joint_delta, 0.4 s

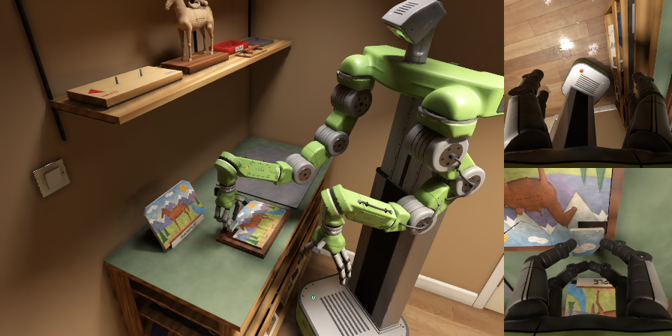R joints -6 22 21 71 118 147 81, 585 -154 880, 3 -4 -100, 71 71 -1, 33, tips 19 -24 146, 18 25 147, -18 6 141, -18 -6 141. L joints -4 -47 75 90 108 161 -128, 357 181 908, 0 0 -100, 49 -87 0, 126, tips 18 74 147, 18 -74 147, -18 -74 147, -18 74 147. Torso joints 711. Base. Camera 801 750 1680, -28 -81 -52, -95 32 1

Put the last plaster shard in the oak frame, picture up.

R493514474502525471552485t500519493i500472489m500493497r500507497 L501500500500500500500500 B500500500
